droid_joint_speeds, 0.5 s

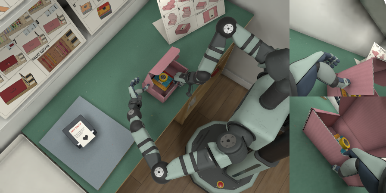R joints 114 0 53 117 62 29 24, 447 -20 812, 3 1 -100, 100 0 3, 0, tips 13 34 102, 17 43 102, 5 44 102, -10 43 101. L joints 59 55 115 91 21 -17 -22, 579 123 923, -6 -98 -19, -98 3 18, 54, tips 12 -5 104, 18 -72 105, 3 -72 105, -11 -72 103. Torso joints 662. Base. Camera 174 569 2119, 27 -30 -92, -81 -59 -4

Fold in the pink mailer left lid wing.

[0.01, 0.00, 0.00, 0.00, 0.00, 0.00, 0.00, 1.00, 0.000, 0.000, 0.000, 0.000, 0.000, 0.000, 0.000, 0.000, 0.000, 0.000, 0.000, 0.000, -0.02, -0.12, 0.04, -0.01, -0.05, 0.05, -0.16, 0.33, -0.001, -0.008, 0.000, 0.000, 0.005, 0.000, 0.000, 0.004, 0.000, 0.000, 0.004, 0.001, -0.002, 0.000, 0.000, 0.000]
